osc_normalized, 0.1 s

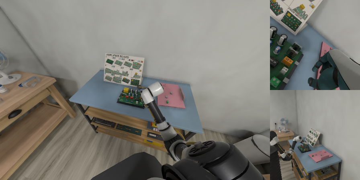R 476 -378 99, 5 -5 -100, 77 -63 7, 8, tips 15 30 125, 16 63 126, 7 44 74, -10 40 66, -21 39 60. Base. Head -26 41. Camera 89 -34 636, 65 -33 -68, -43 -90 2

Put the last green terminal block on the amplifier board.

[-0.009, -0.009, 0.001, 0.003, -0.003, 0.000, 0.83, 0.000, 0.000, 0.000, 0.000, 0.000, 0.000, 0.000, 0.000, 0.000, 0.000, 0.000, 0.000, 0.000, 0.000, 0.000, -0.060, -0.078, 0.000, 0.000, 0.000]
